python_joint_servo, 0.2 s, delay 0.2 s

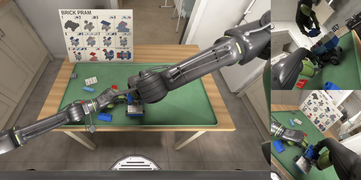R joints 101 19 -111 129 48 -76 105, 375 4 151, 1 0 -100, 97 26 1, 25, tips 15 26 124, 24 66 125, 7 67 125, -10 42 56, -22 41 51. L joints 25 51 -65 103 4 13 39, 421 62 33, 36 -60 -71, -36 61 -70, 13, tips 15 -33 125, 24 -61 126, 6 -60 125, -10 -40 66, -21 -39 59. Torso joints 457. Base. Head 0 55. Camera 94 1 595, 57 0 -82, 0 -100 0
right.servo_j([1.759, 0.338, -1.934, 2.251, 0.844, -1.335, 1.832])
right.gripper.move(0.025)
right.move_thumb(0.015, 0.026, 0.124)
right.move_index(0.024, 0.066, 0.125)
right.move_middle(0.007, 0.067, 0.125)
right.move_ring(-0.010, 0.042, 0.056)
right.move_little(-0.022, 0.041, 0.051)
left.servo_j([0.435, 0.881, -1.127, 1.797, 0.074, 0.224, 0.688])
left.gripper.move(0.013)
left.move_thumb(0.015, -0.033, 0.125)
left.move_index(0.024, -0.061, 0.126)
left.move_middle(0.006, -0.060, 0.125)
left.move_ring(-0.010, -0.040, 0.066)
left.move_little(-0.021, -0.039, 0.059)
torso.move(0.457)
base.move(0.000, 0.000, 0.000)
head.move(0.000, 0.961)

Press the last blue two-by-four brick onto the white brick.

right.servo_j([1.697, 0.211, -1.928, 2.293, 0.879, -1.588, 2.157])
right.gripper.move(0.011)
right.move_thumb(0.019, 0.059, 0.111)
right.move_index(0.021, 0.048, 0.119)
right.move_middle(0.006, 0.052, 0.118)
right.move_little(-0.021, 0.040, 0.052)
left.servo_j([0.441, 0.880, -1.136, 1.797, 0.072, 0.213, 0.690])
left.gripper.move(0.010)
left.move_index(0.023, -0.055, 0.124)
left.move_middle(0.006, -0.060, 0.126)
torso.move(0.455)
head.move(0.002, 0.960)
